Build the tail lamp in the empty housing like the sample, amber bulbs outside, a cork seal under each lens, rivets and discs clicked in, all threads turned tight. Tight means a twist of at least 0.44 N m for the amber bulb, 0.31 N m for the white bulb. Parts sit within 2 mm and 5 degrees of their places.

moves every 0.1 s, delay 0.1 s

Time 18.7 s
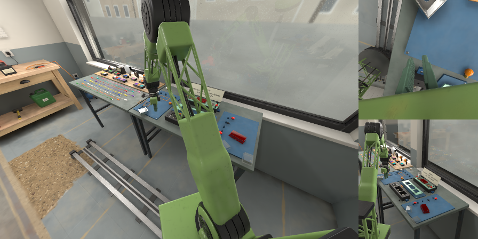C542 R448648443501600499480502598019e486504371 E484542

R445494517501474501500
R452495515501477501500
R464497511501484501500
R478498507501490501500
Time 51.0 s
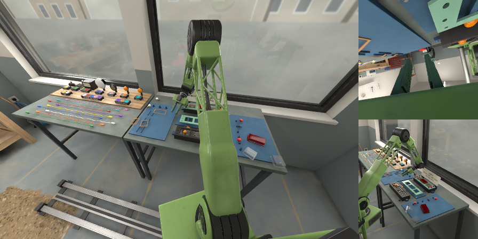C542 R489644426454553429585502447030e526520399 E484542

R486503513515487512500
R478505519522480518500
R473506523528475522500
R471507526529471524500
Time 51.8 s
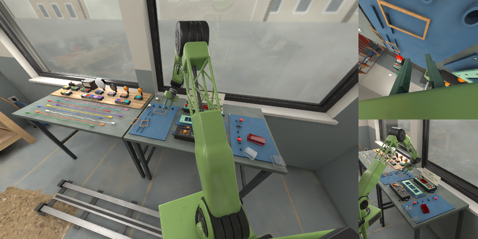C542 R469648444463574444573560532033e510521398 E484542

R470506527527467519500
R470505526526466518500
R470504526525465517500
R471505527525465516500
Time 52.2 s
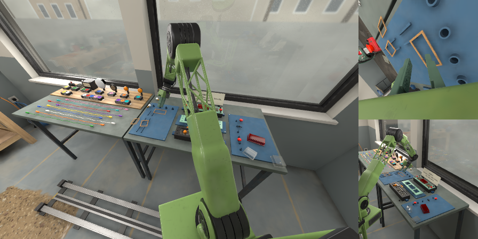C542 R456650455466584457526552581033e502523398 E484542

R470505527525464515500
R470504527525464513500
R470504526525464512500
R473503524523466511500
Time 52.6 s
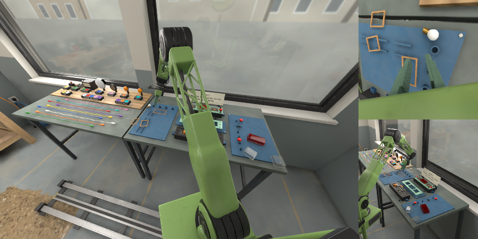C542 R443652467467590471469519593033e494526398 E484542

R479503518517474507500
R487503512511484504500
R494501505506493502500
R499500501
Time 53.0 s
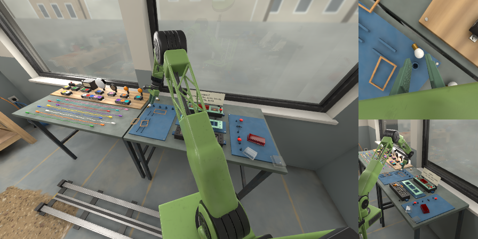C542 R435653474467592480438495579033e490528398 E484542

R500499500500500500500
R500500500
hold
hold
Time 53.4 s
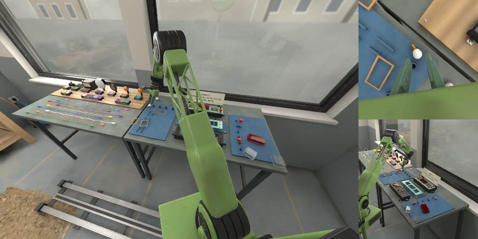C542 R435653474467592480438495578033e490528398 E484542

hold
R501500500
R502501499
hold
R500500500
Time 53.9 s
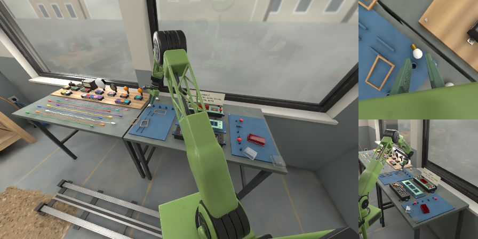C542 R436653473467592480438495578033e491528398 E484542

hold
hold
R498504499
R496509498
R494513497
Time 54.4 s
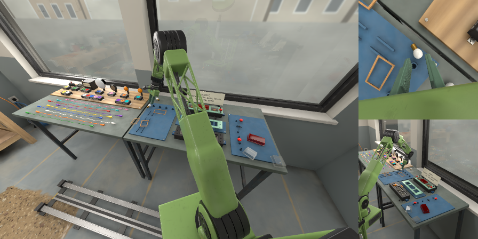C542 R435654473467592480438495578033e490529399 E484542

R494514496
R495512496
R496510498
R498506499
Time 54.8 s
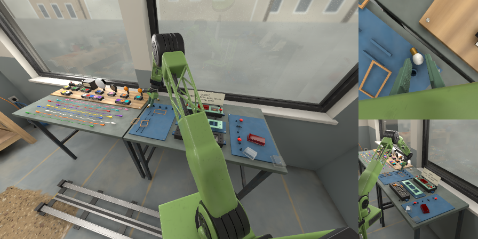C542 R433659472467592480438495578033e488531399 E484542

hold
hold
R500500500500500501484
hold
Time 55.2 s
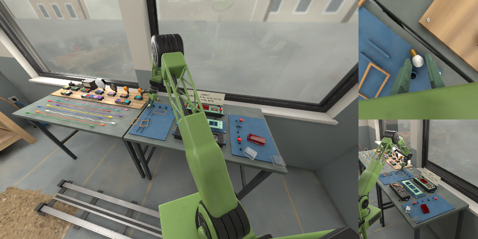C542 R432661472467592480438495578033e488531400 E484542

R500500500500500500500
hold
hold
hold
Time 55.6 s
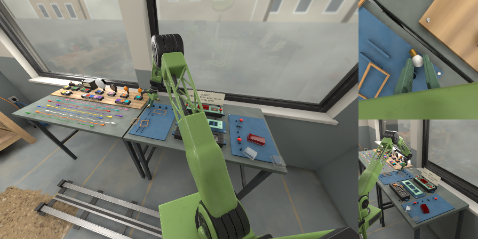C542 R432661472466592480438494578023e488531400 E484542

hold
R500500500500500500490
hold
hold
hold
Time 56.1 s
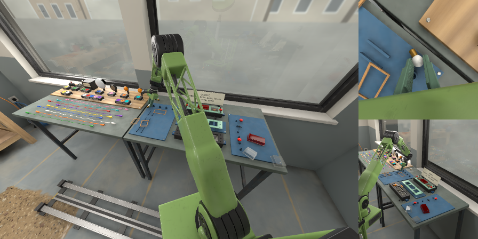C542 R432661472466592480438494578023e488531400 E484542

hold
R500496500
R501491499
R507486494497503498500
R515484487494508495500
R530487475489515491500
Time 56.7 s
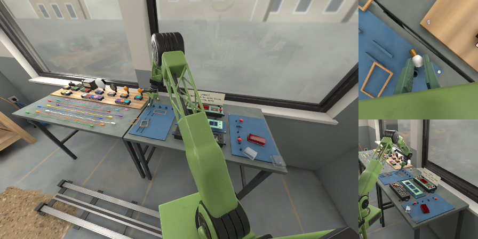C542 R433658470467592479439496580023e489529398 E484542

R543490462485522486500
R550492457483525483500
R550492455483526482500
R551493457484526480500
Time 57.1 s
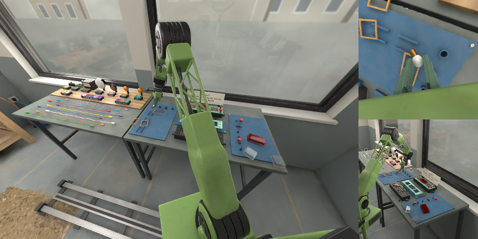C542 R450653456476592470467521592023e495520393 E484542

R551492456484525479500
R551491456485525478500
R551491456486525478500
R550491455487525477500
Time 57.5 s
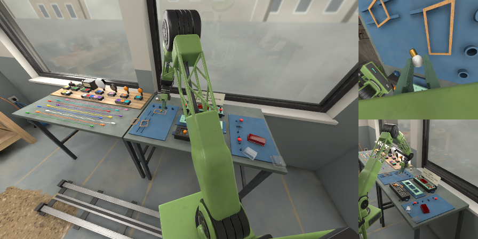C542 R472649438489589456513545588023e503512387 E484542

R550491456488525475500
R550491457488524474500
R550490457489524474500
R551490457489523473500
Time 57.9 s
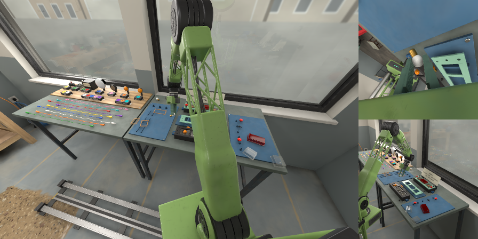C542 R496645416501581441564545563023e514504381 E484542

R550489456490522471500
R550490457490521470500
R550489456491521470500
R550490457491520470500
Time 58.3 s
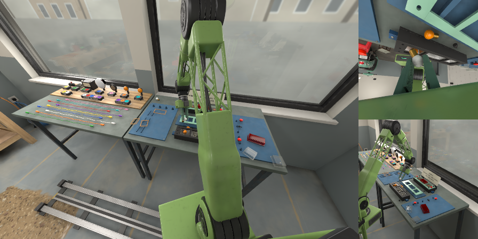C542 R517641398511569429593517531023e522501379 E484542

R548491457491519470500
R543498462492516472500
R536506468493513476500
R522519481496508484500
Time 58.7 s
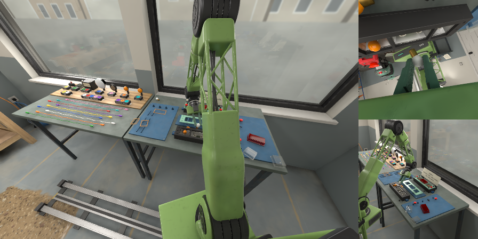C542 R534638382516556419598483508023e529501380 E484542

R509527493498503493500
R501524499
R500516500
R500508499
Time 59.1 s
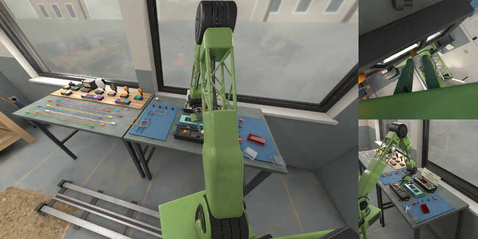C542 R540647377518550415595469502023e532508388 E484542

hold
hold
hold
R500501501
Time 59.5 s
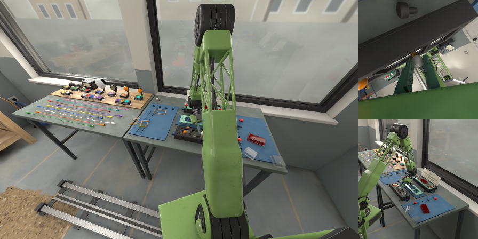C542 R540649377518550415595469502023e532509390 E484542

R500503500500500499500
R500505500
R500505500
R500504500
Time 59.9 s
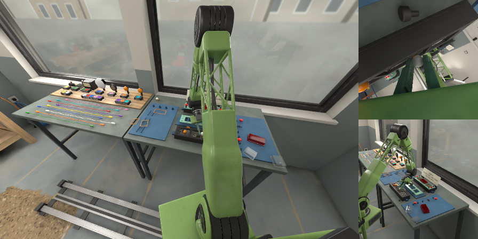C542 R540651377518550415595469502023e531510391 E484542

R500504500
R500504500
R500504500
R500503500
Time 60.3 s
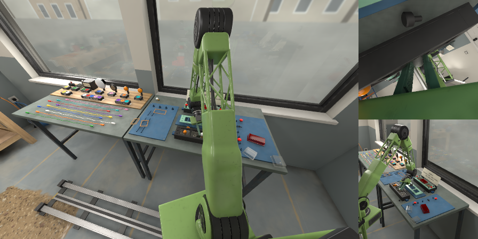C542 R540652377518550415595469502023e531511392 E484542

hold
hold
hold
R500500500500500500510
R500500500500500500507
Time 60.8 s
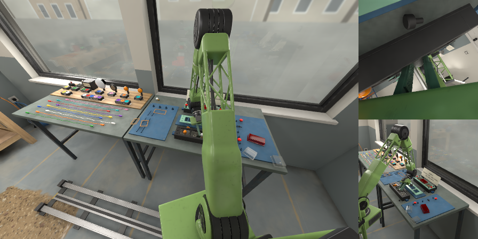C542 R540653377518550415595469502023e531512393 E484542

hold
hold
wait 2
R499498501
R498494503
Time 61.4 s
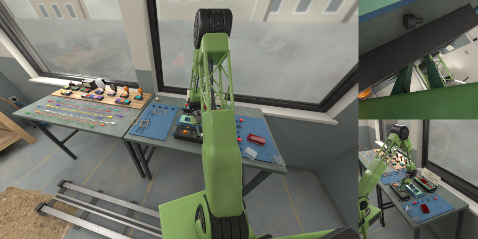C542 R540653377518550415595469502030e531512392 E484542

R496487504
R496481505
R496481504
R498486502
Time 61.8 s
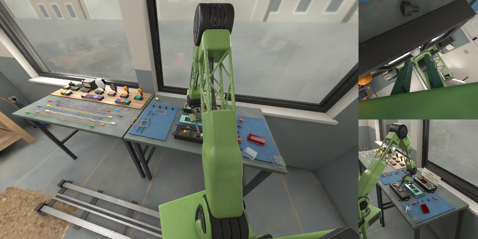C542 R538646379518550416595469502030e530507388 E484542

R493492509503501496500
R483496525508504490500
R472499539513507485503
R466504548516509481500
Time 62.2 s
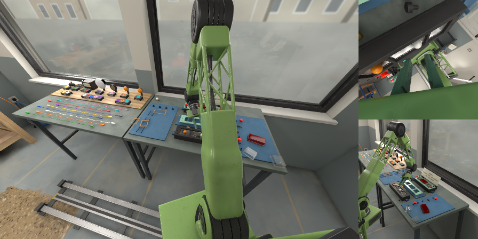C542 R533643386520555419591460495030e528506385 E484542

R463506552517511480500
R461508554518513481500
R461507553519515482500
R461507553519516484500
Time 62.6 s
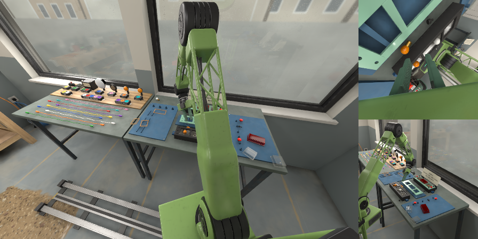C542 R517646408525568431573440468033e517508386 E484542

R461507554518517485500
R460507554518519486500
R459507554518520487500
R460507554518521488500
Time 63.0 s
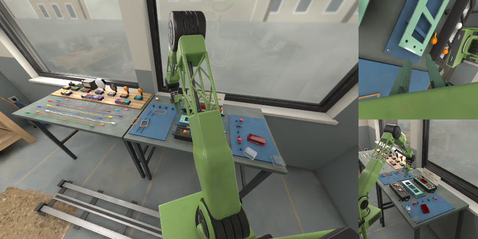C542 R500648431525579444546439435033e507513390 E484542

R460507554518521489500
R460507554518522490500
R460507554518523492500
R460507555517524493500
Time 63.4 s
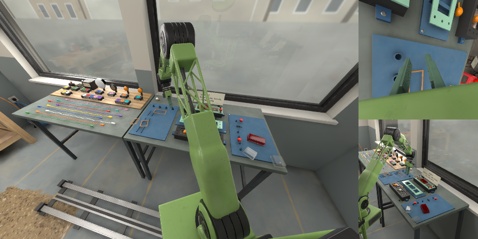C542 R481651457522589460508457410033e497524397 E484542

R460507555517524494500
R459507555517525495500
R459506554516526497500
R460506555516526498500
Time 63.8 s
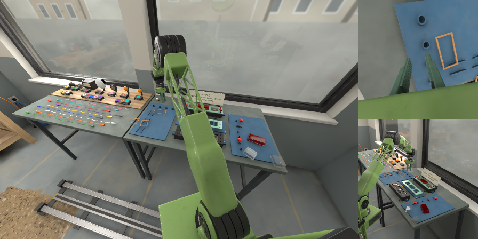C542 R463653481517595474471480407033e489536404 E484542

R461506552515525499500
R464505548514523500500
R471505540511519501500
R479504529508515501500
